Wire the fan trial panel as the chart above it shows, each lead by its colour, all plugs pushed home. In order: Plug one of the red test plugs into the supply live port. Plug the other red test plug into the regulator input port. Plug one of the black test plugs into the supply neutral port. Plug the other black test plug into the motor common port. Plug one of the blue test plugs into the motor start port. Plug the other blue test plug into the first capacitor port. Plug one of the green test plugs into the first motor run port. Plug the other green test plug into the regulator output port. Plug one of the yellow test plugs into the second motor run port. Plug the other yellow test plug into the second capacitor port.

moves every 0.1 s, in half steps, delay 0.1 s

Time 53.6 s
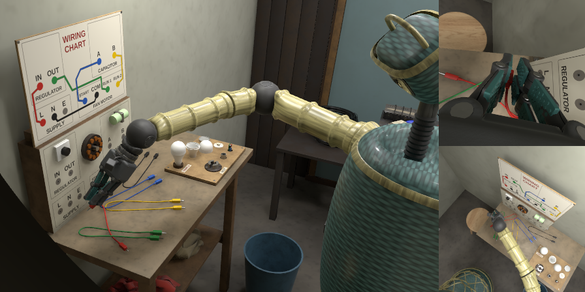C529 R414686510443578475430471565011e543642603

R469502469495556503500
R485522495479554514500
R496532509471550525500e507560516
R503538515469548531500
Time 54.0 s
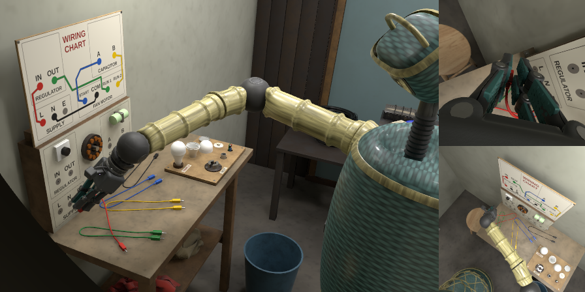C529 R409687505434575496464473589011e533634591

R504542519471548535500
R502544519475548536500
R500546520478550538500e502610492
R493544525484552540500e492608476
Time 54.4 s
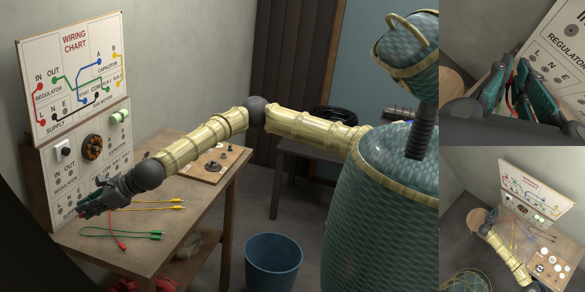C529 R409696509417556509503489599011e535652594

R483542525491550535500e480592457
R471534521495542526500
R464522517499528514500
R471512515501516504500
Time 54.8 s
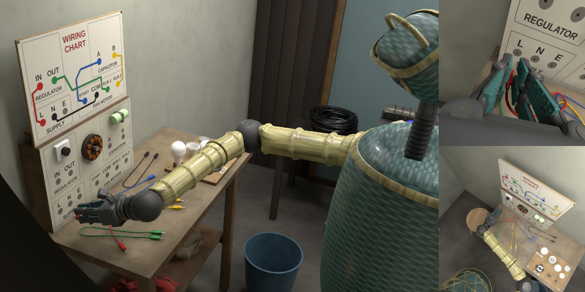C529 R404704514414538534537500593011e532671587

hold
R498500502
hold
hold
hold
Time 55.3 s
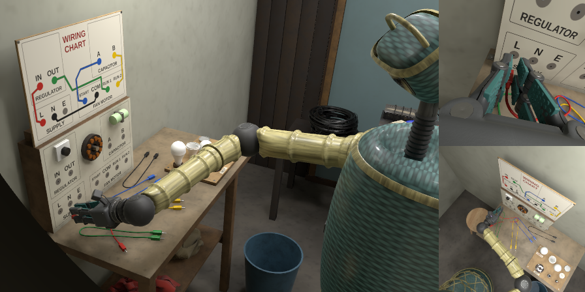C529 R402705515415537538541500591011e529673583

hold
R500500502
hold
R502500502
hold
R500500500
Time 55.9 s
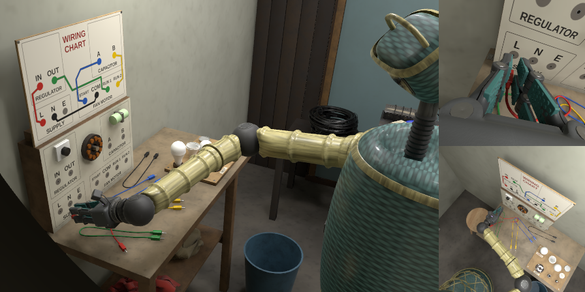C529 R402705516415537538541500591011e530673584

R498500502
R486498507
R475498513498500500500
R471498515
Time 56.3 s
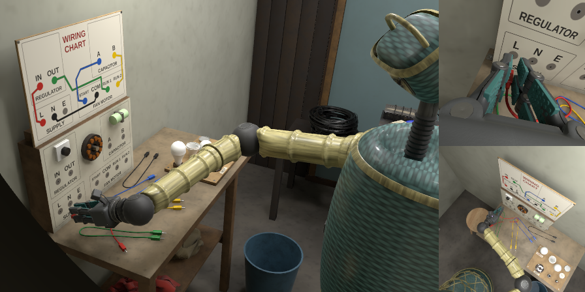C529 R400705517415537538541500591011e529673584

R471498513
R478500508
R484504507
R491504504
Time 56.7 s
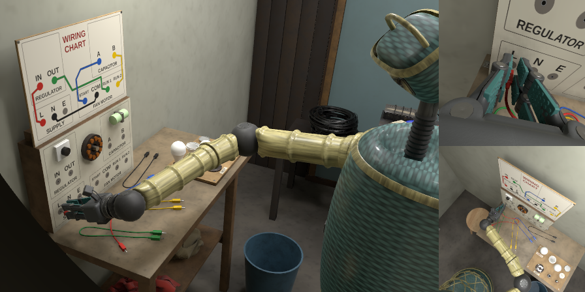C529 R394704520416538538541500591011e528672582

R493500505
hold
hold
hold
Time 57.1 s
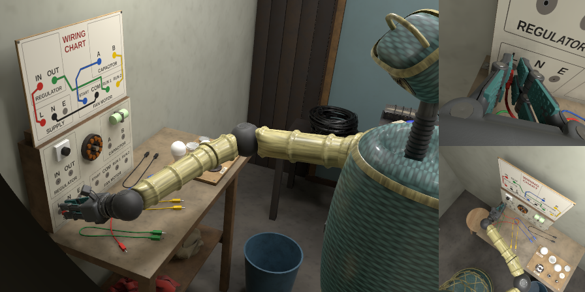C529 R393705520415538538541501591011e528672582

R491500506
R484500509
R478502510
R475502511
R475502513
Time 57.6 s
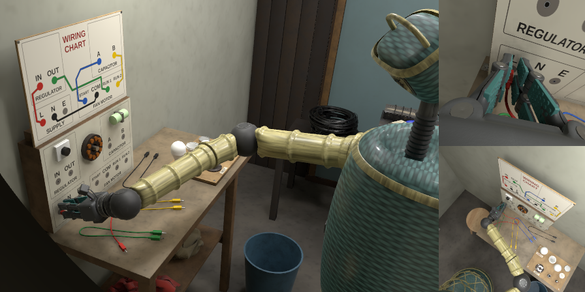C529 R391705521416539538541500591011e527672581

hold
R486502509
R491502506
R497502504
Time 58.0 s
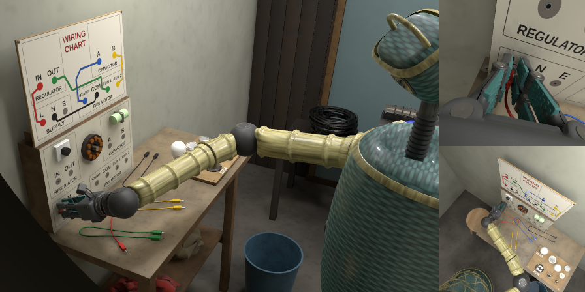C529 R390705521416539538541500591011e527671580

R504502501
hold
R504500501
hold
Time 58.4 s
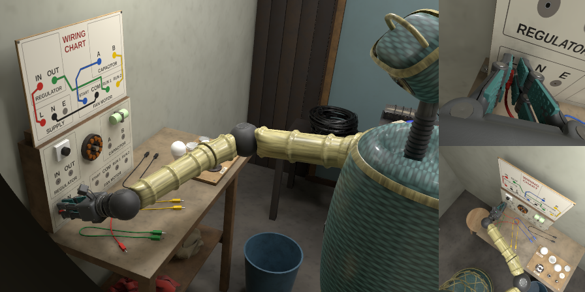C529 R390705521415537538541501591011e527672581

hold
R504500501500502500515
hold
hold
hold
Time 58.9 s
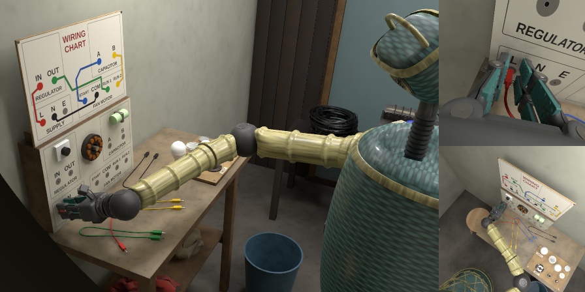C529 R391705521415537538541501591026e527672581

R511496494501494496500
R534490484499484494500
R550478483497470485500
R560468487496458471500
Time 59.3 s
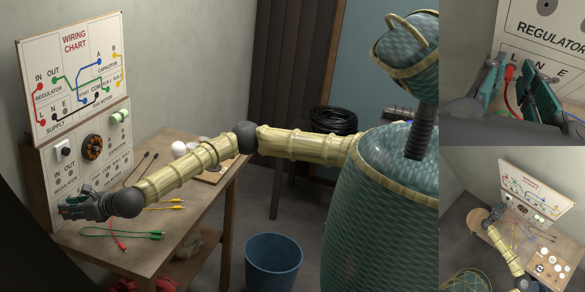C529 R394704520414539533536500593026e529670584

R554462494500452461524e546422568
R545462499504450458500
R538464503506448458500
R538464505510448457500
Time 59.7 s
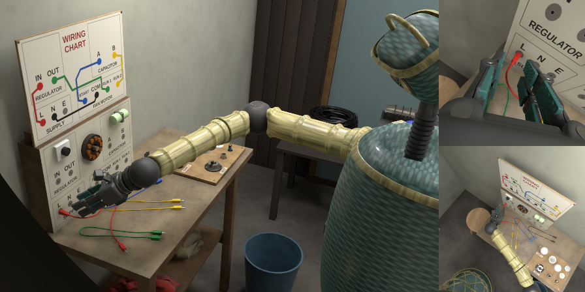C529 R406697518421561506503494600042e538655598

R536468501514446458500e507428505
R534474492516440462500e500458498
R533488486514438468500
R532496484515434474500
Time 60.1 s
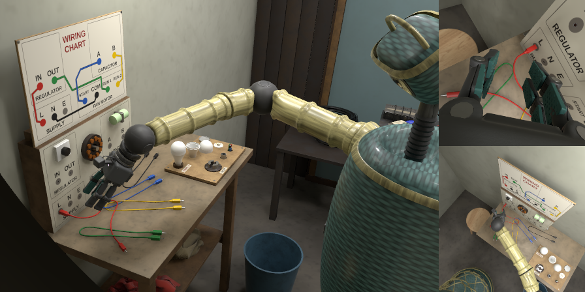C529 R414691518444581485460490591050e541640601

R533504478514432480500
R532510474511430484500
R530518471511428486500e476526477
R531524469509428487500
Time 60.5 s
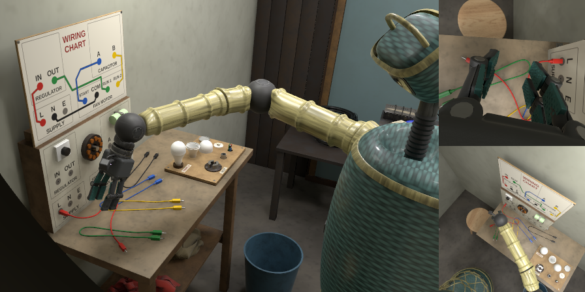C529 R421691514468591472420490559050e539639598

R529528469506428489500
R529530469508428491500
R528532471509430494500
R528536473509430494500
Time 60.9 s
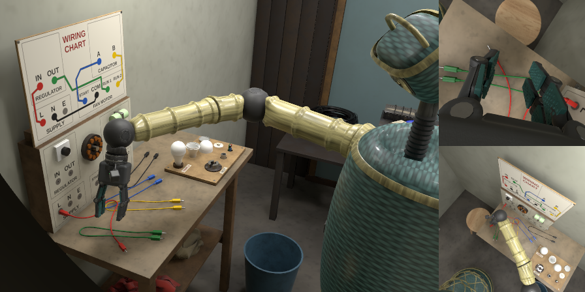C529 R428697507493594467400495507050e533645592

R527540475511430496500
R524546480513436498500
R519548485512446500500
R514542493509462504500
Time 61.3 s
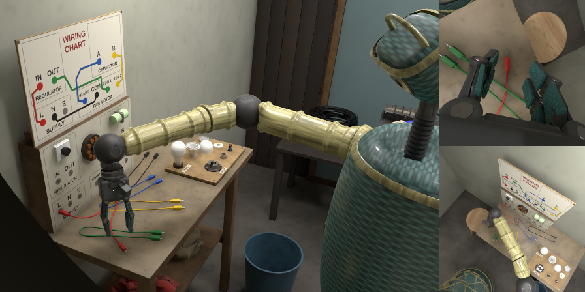C529 R434706502511596476410499456050e527648584

R509532498507476504500
R504516501504490503500
hold
hold
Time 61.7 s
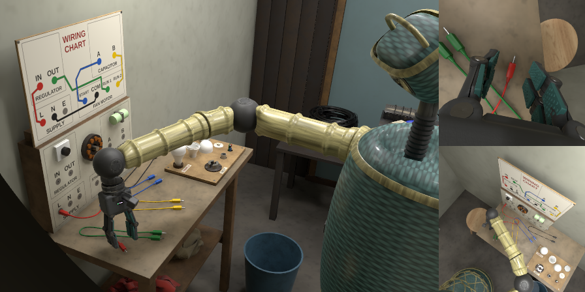C529 R436713501513598483421500439050e525649582

hold
hold
hold
R498498498
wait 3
